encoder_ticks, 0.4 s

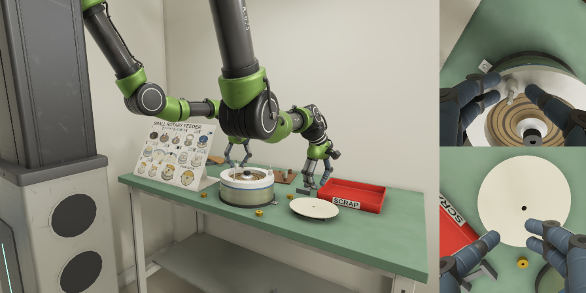R joints 1 13 77 -21 -56 -146, 610 -266 102, -1 0 -100, -88 48 1, 28, tips 0 -23 145, 12 22 146, -12 22 146. L joints -11 23 65 27 -64 129, 628 71 114, -4 6 -100, 57 -82 -7, 27, tips 0 23 145, 12 -22 147, -12 -21 147. Torso joints 826. Base. Camera -277 -501 409, 79 58 -20, 59 -81 -1
2064,2201,2924,1811,1411,385,28,0,-23,145,12,22,146,-12,22,146,1917,2312,2793,2355,1325,3521,27,0,23,145,12,-22,147,-12,-21,147,826,0,0,2048

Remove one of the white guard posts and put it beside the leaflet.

2064,2201,2924,1811,1411,385,29,0,-22,145,12,22,146,-12,22,146,1917,2312,2794,2355,1325,3521,13,0,15,145,12,-13,147,-12,-13,147,826,0,0,2048
